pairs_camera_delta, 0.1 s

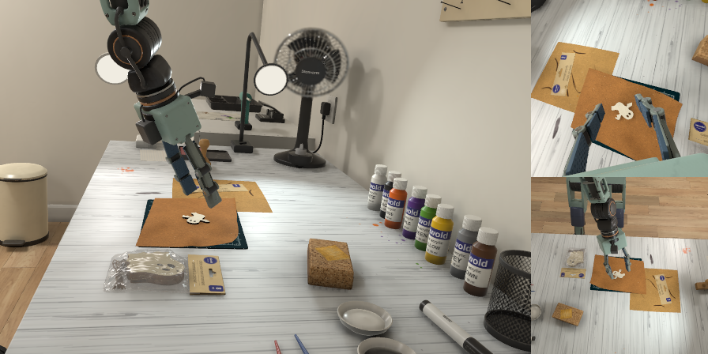R -121 22 868, 27 81 53, 65 25 -72, 69. Camera 322, 10 -96 -26

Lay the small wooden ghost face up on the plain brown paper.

position x=-11 y=-33 z=-23 rotation rx=-0.1 ry=-0.1 rz=+0.0 grip=+16
